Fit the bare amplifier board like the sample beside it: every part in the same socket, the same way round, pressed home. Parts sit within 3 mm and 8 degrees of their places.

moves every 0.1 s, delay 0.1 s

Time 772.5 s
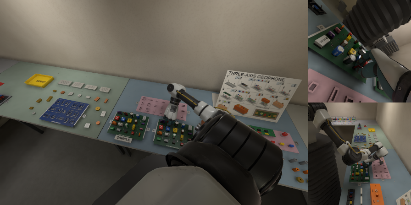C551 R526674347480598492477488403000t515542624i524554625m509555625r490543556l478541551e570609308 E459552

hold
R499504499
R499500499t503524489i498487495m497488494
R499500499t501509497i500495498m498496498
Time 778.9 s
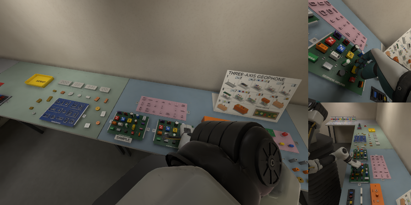C551 R542669321506600503523495597003t516538624i523556626m506556625r490540566l479539560e585605236 E459552

R502511499t499500501
R503514499
R504517499t499499501
Rt499497501
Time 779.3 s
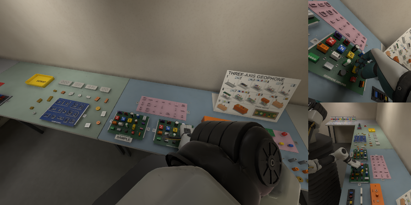C551 R542669321505600504522495597000t516540624i523556626m506556625r490540566l479539560e587605238 E459552

R505517500
Rt499495502
Rt499494503
R504515500t499493503
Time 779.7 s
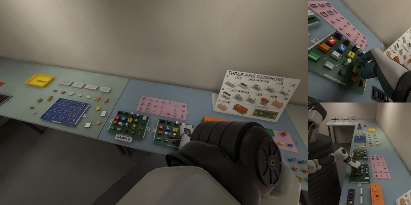C551 R542669321505600504522495597000t515541623i523556626m506556625r490540566l479539560e587605238 E459552

R501508500
R499500500t499492502
R499496500t499491502
R499490499t499485502i500506500m500506500
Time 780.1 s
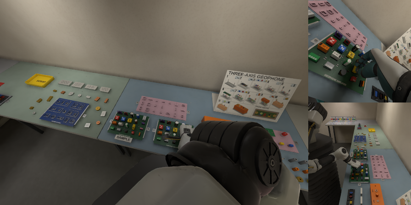C551 R541669320506600503523496597003t515538625i523556626m506556625r490540566l479539560e585605235 E459552

R499480497500503500500t501482499i500518500m500518500
R502473494500509500500t501482499i500522500m500522500
R510470490499521501500
R516471486499532503500
